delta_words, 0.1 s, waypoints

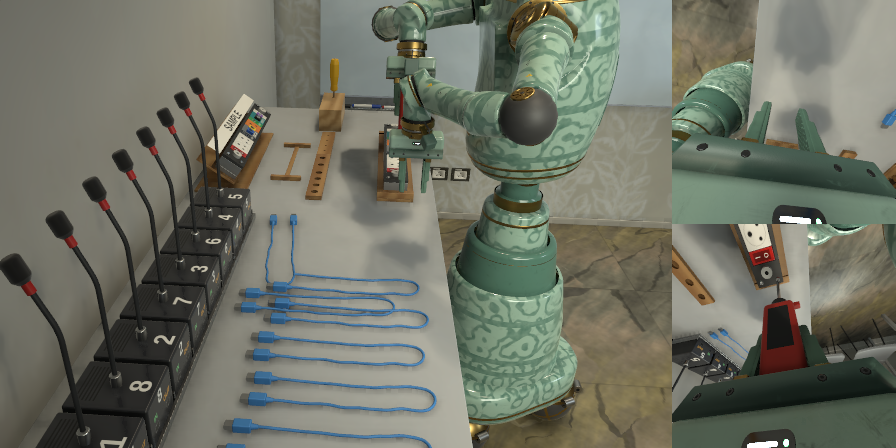R 174 449 1415, -3 94 -34, 100 0 -7, 42. L 174 562 1244, 0 100 0, -100 0 7, 35. Base. Camera 1474, 1 47 88, 100 -1 0

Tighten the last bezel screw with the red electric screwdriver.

R down 9 near 1 close 10 L near 1 tipaway 0 B500501500
